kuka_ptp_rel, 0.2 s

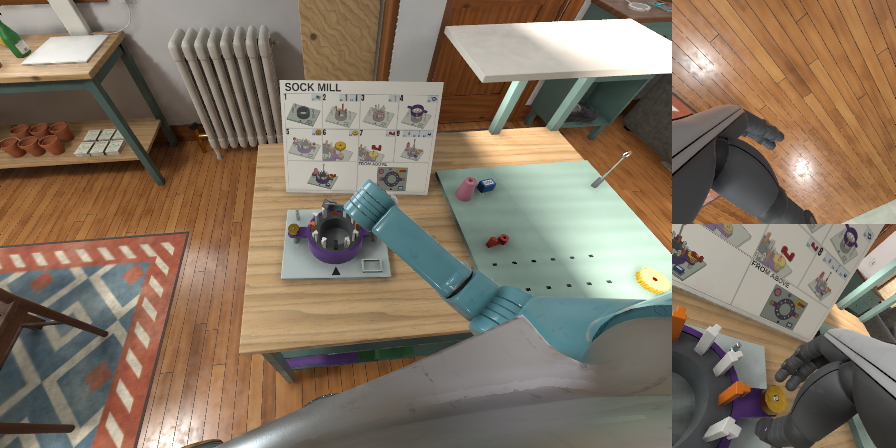R joints 17 16 -25 101 -17 -98 73, 459 -268 853, -1 -1 -100, 59 -80 0, 44, tips 15 18 124, 22 76 126, 4 77 125. L joints -44 15 -2 64 2 -54 1, -259 381 640, -95 20 -25, -27 -9 96, 96, tips 15 12 123, 21 -106 124, 4 -106 125. Torso joints 380. Base. Head -21 54. Camera 113 -26 1427, 55 -21 -81, -36 -93 0

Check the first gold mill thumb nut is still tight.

R: PTP_REL {A1 0.59, A2 -0.42, A3 0.60, A4 1.44, A5 0.00, A6 -2.15, A7 -0.29}
R: GRIP(44.1)
